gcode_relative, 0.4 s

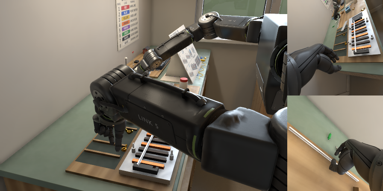R 628 -296 31, 0 0 -100, 100 -1 0, 6, tips 14 26 90, 15 53 92, 6 36 62, -9 34 56, -18 32 50. L 453 301 173, 0 1 -100, -58 82 1, 16, tips 13 -25 105, 20 -53 105, 5 -53 105, -9 -34 55, -18 -33 50. Base. Camera 248 750 514, 27 -87 -41, -96 -30 0

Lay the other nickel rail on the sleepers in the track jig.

T1 G91 G1 X-1.3 Y2.4 Z-18.8
